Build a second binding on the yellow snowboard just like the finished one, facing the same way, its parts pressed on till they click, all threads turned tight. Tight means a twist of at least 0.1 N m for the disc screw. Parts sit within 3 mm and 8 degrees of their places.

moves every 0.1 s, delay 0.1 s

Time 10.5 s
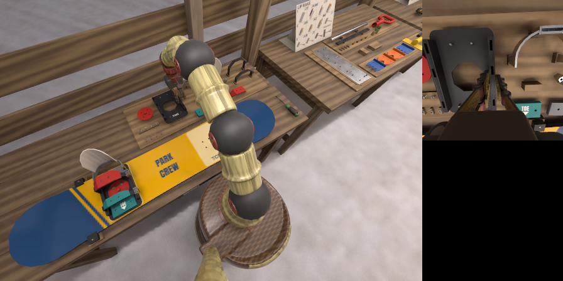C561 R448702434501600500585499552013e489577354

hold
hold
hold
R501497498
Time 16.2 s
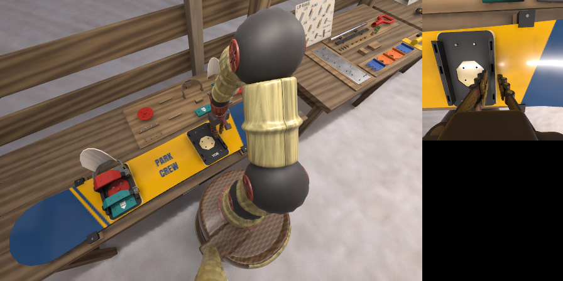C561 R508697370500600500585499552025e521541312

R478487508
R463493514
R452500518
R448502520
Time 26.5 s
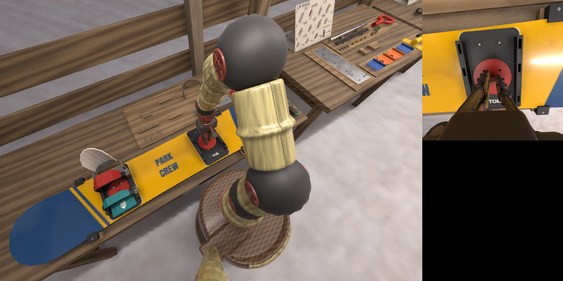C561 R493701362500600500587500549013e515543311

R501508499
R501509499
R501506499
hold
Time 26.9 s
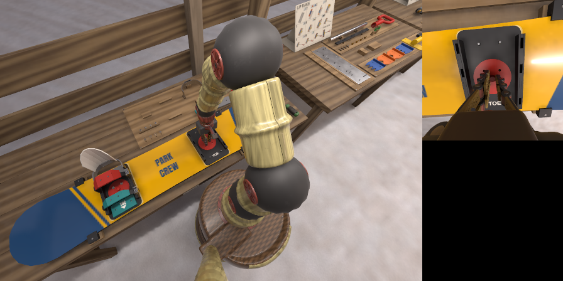C561 R493704362500600500587500549013e514544313

hold
R501501499500500500510
R501501499500500500507
hold
hold
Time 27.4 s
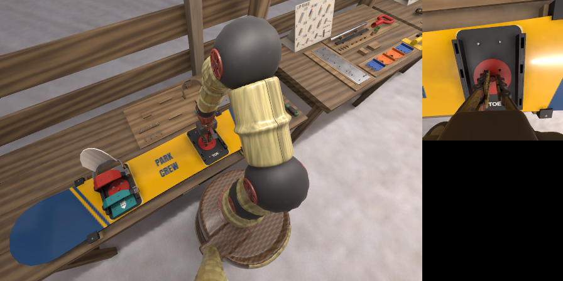C561 R493704362500600500587500549013e513544313

hold
hold
hold
hold
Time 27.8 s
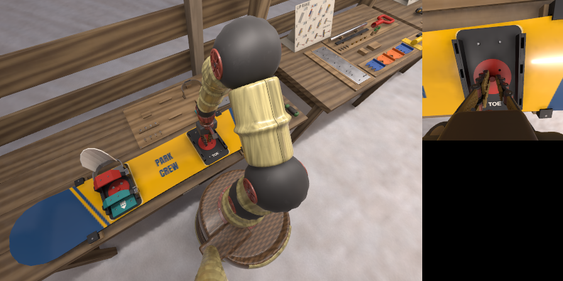C561 R493704362500600500587500549020e513544313

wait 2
R501489499
R498478500501500500504
R485472504
R470475507500500500500
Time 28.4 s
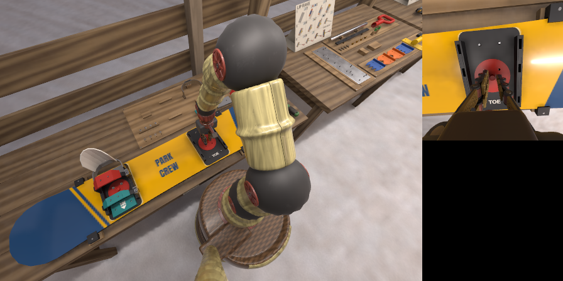C561 R493700362500600500587500549021e515542309

R457485513
R451495515499499500500
R449499516
R449499515500499501500
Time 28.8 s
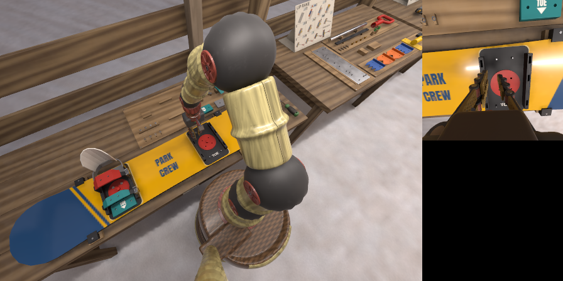C561 R476694367501600500587499550024e508542311

R450499514
R450498514500499501500
R450498515
R450499516500499502500
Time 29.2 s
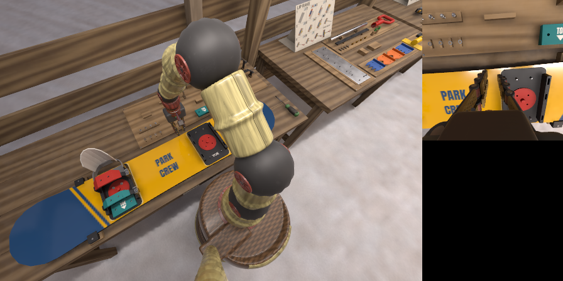C561 R454694373501600500586499551024e497547317

R450500515
R451502515501499501500
R457510513501499501500
R467521510
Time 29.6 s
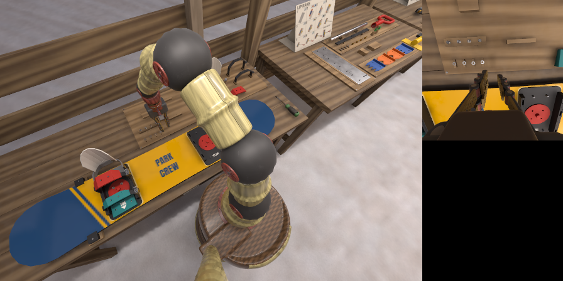C561 R432694379501600500586499552024e485554322

R482527506
R496525502
R503515500
hold
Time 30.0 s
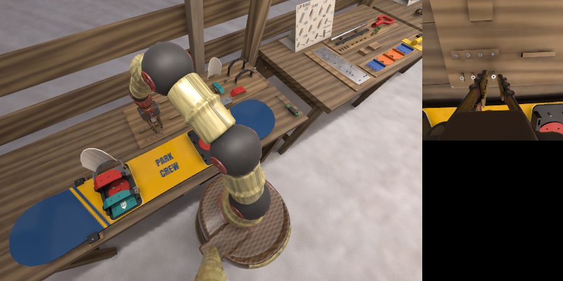C561 R423705382501600500585499552024e478563327

hold
hold
hold
hold
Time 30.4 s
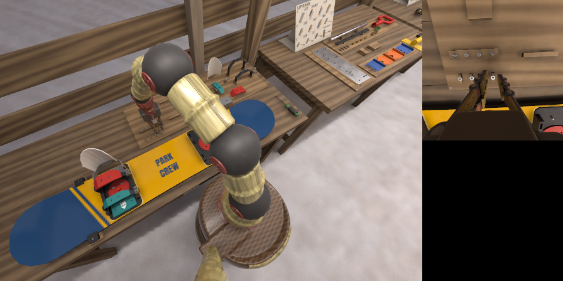C561 R423706382500600500585500552024e477563328

hold
R502498499
hold
hold
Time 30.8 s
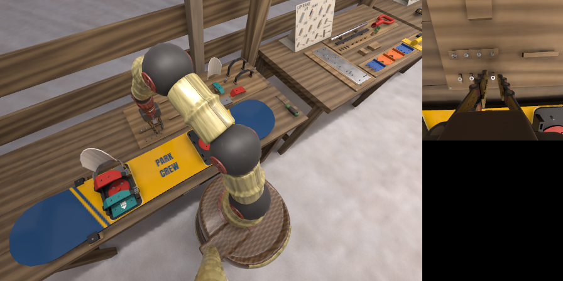C561 R423706382500600500585500552024e477563328

hold
R502504500
R502509501500499500500
R502511501
R501508500
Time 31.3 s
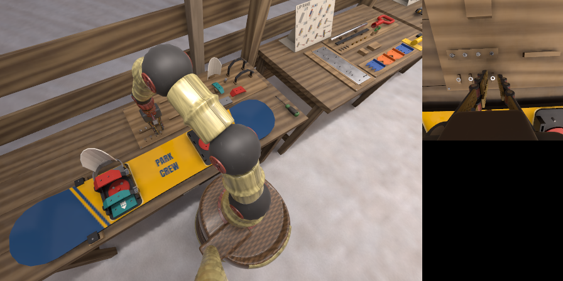C561 R424709382500600500585500553024e476565329

R501504499
hold
hold
R502498500500500500476
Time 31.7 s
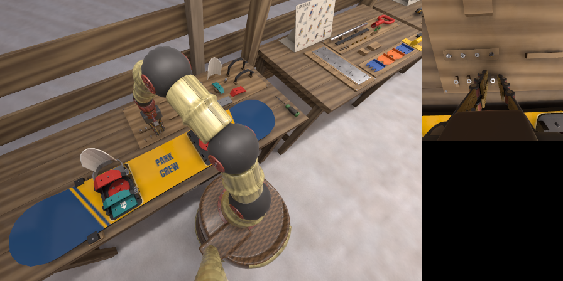C561 R424711382500600500585500553024e476566330

hold
hold
hold
hold
hold
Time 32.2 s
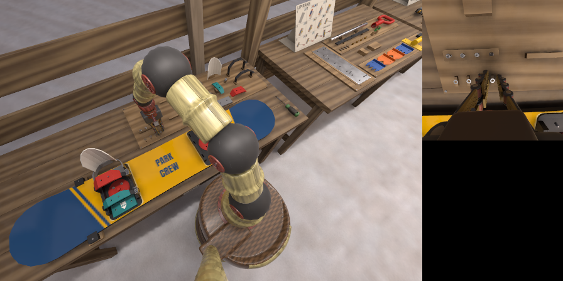C561 R424711382500600500585500553016e476566330

hold
hold
hold
hold
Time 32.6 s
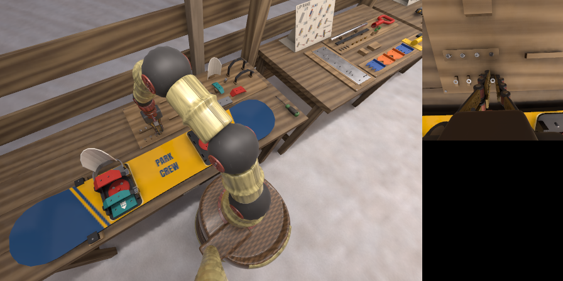C561 R424711382500600500585500553011e476566330

R501498500
R501493500
R501488500
R501485499
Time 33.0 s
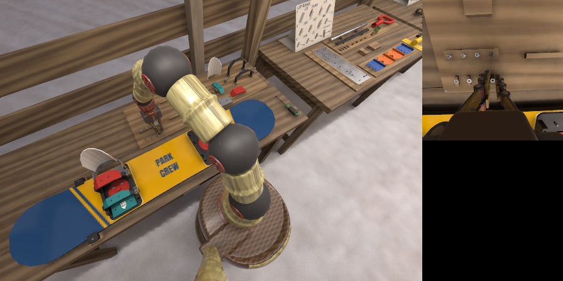C561 R424710382500600500585500553011e476566329

R502486499
R501491500
R501496500
hold
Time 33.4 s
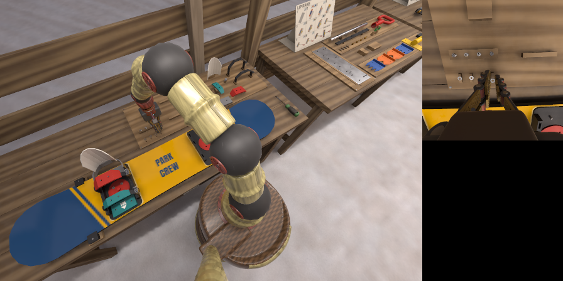C561 R424706382500600500585500553011e477563328

hold
R504486499
R508475498500499500500
R524475493500497500500
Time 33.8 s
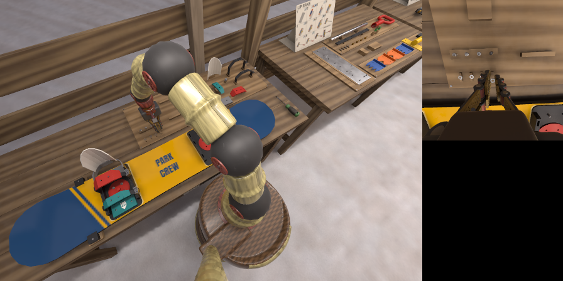C561 R424704382500600500585500553011e478562327

R541483488499496500500
R551489485499495500500
R553491484500494500500
R553493484500493499500
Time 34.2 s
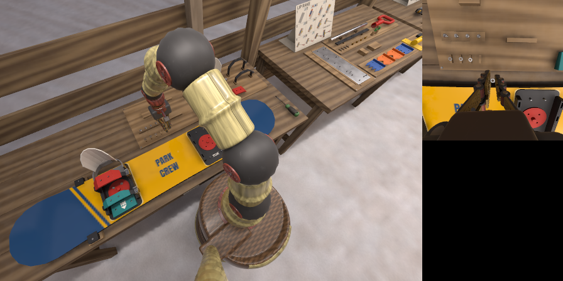C561 R441696377499600500581501559011e488553322

R553493484500494499500
R553493484500494499500
R554492484499494499500
R554492484499494499500
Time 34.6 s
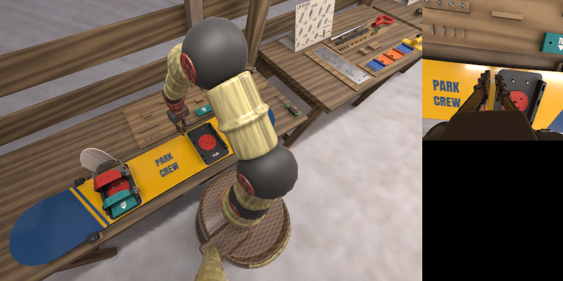C561 R463694370499600501575500566011e501545314

R552494485500494499500
R543503488500495499500
R532512490500496498500
R517521495
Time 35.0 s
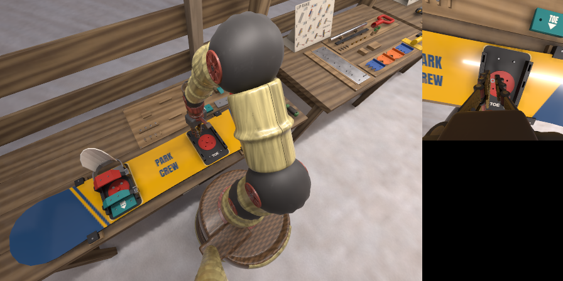C561 R483693365499600500570501572011e511541308

R506523499500499499500
R501515499
hold
R501498499
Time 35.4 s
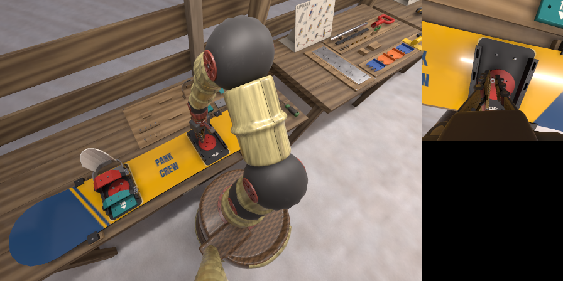C561 R486701364500600500569500573011e511544312

hold
R501499500
R501502500
R501504500
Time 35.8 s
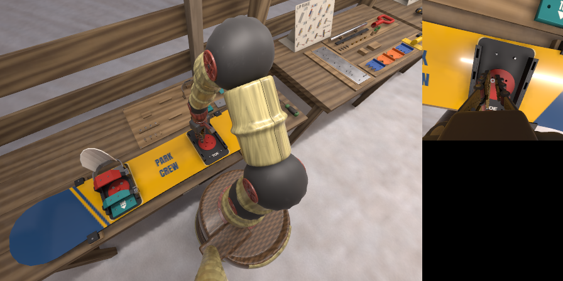C561 R486701364500600500569500573011e511544313

R501505499
R501504499
R500502499
hold
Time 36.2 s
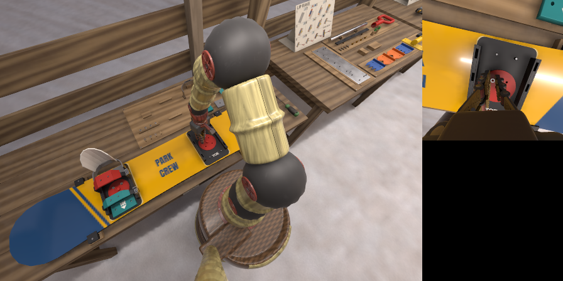C561 R486704364500600500569500573011e510545314

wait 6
R501499499500500500510
R501499499500500500506
hold
hold
hold
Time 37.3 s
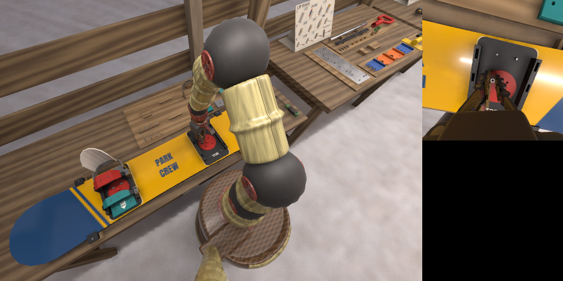C561 R486704364500600500569500573011e510545315

hold
hold
hold
R501486500
R498474500500500500507
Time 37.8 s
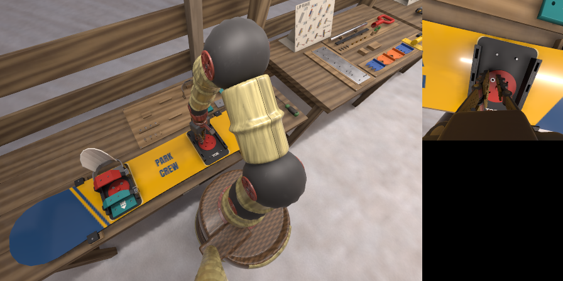C561 R486704364500600500569500573017e510545315

R483472502500502501500
R466479505500504500500
R453490509500505500500
R447500510500506500500
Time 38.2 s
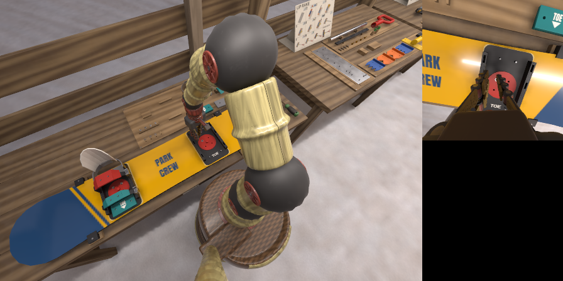C561 R480695365499600500570500571019e509542310

R446504509500506501500
R446504508500506501500
R447502508500506501500
R447503509500506501500
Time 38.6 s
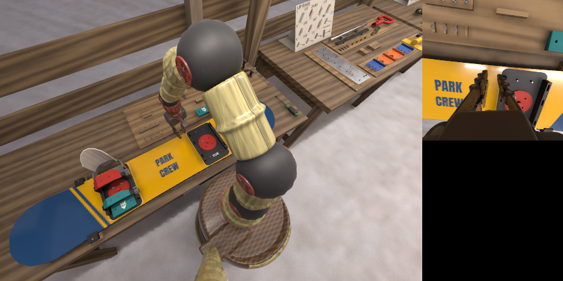C561 R458695369501600500576499565024e498547315

R447504509500506502500
R447504510500506502500
R449506510500506501500
R454510508500505501500
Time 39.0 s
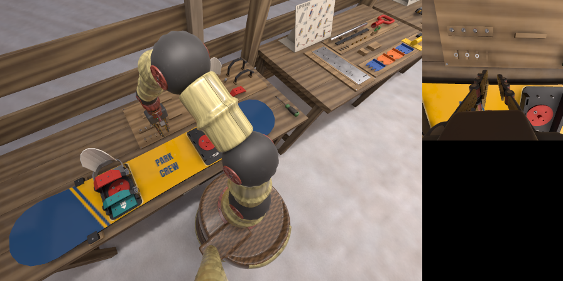C561 R432697373501600500582499557024e485554320

R471517505
R489521502500501502500
R500514501
R502504500
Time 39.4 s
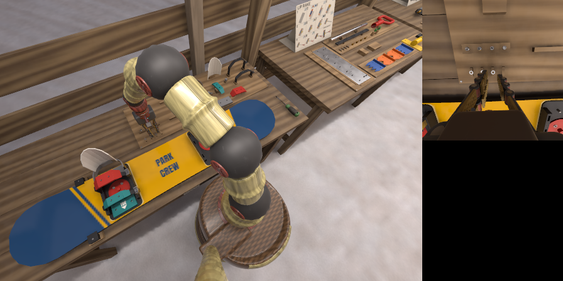C561 R419705375501600500585500553024e476562324

hold
hold
R502504500
R503509500500501500500
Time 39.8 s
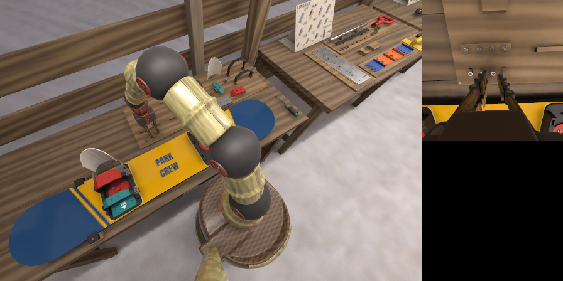C561 R418706375500600500585500553024e475563325

R503511499
R502508500
R501504500501500500500
hold
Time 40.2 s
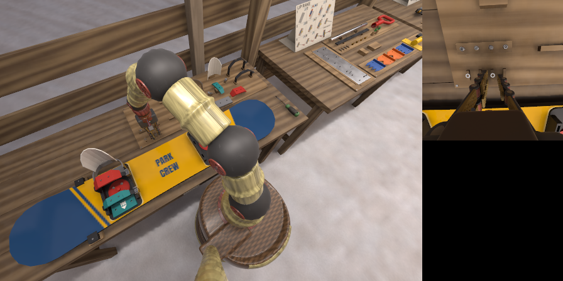C561 R419710375500600500585500552024e473565326

hold
R502498499500500500476
R502498500
hold
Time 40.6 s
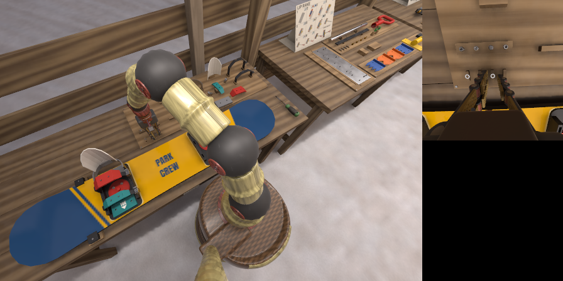C561 R419711375500600500585500552024e473566326

R501498500
hold
hold
hold
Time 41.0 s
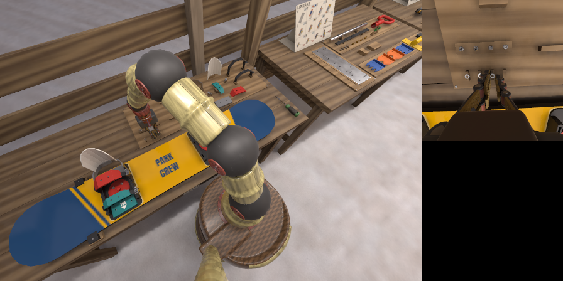C561 R419711375500600500585500552012e473566326

hold
hold
hold
R501497500
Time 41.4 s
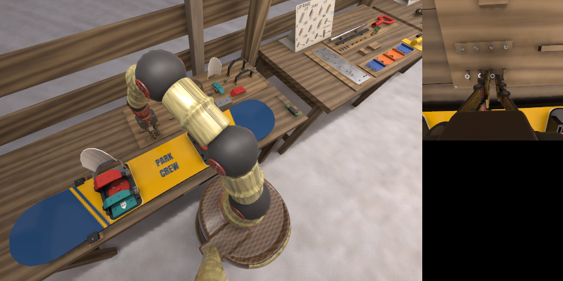C561 R419711375500600500585500552011e473566326

R501493500
R501488500
R502485499
R502486499
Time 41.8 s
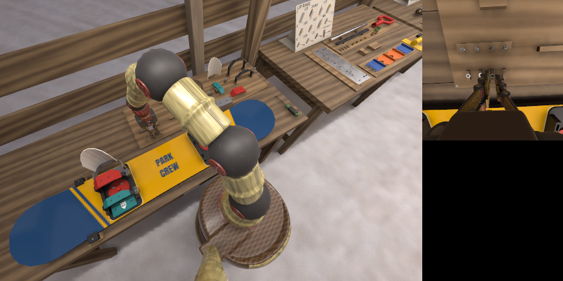C561 R419709375500600500585500552011e474564325

hold
R501496500
hold
R501498500
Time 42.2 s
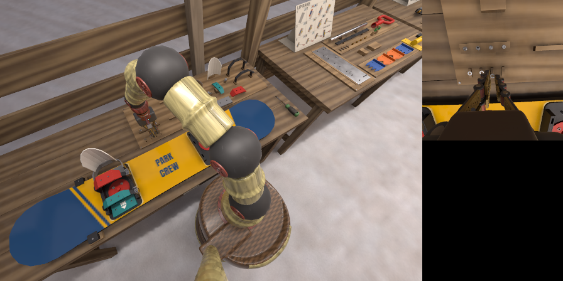C561 R419706375500600500585500552011e475563324

R502497500
R503487499
R507478498
R522478494500502500500
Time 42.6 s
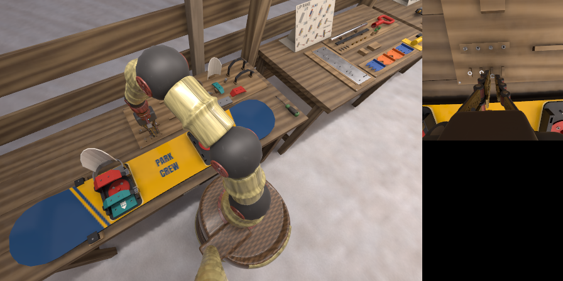C561 R419705375500600500585500552011e476561324

R538485488500504500500
R548491485500505500500
R551494485499505500500
R551497485499505500500
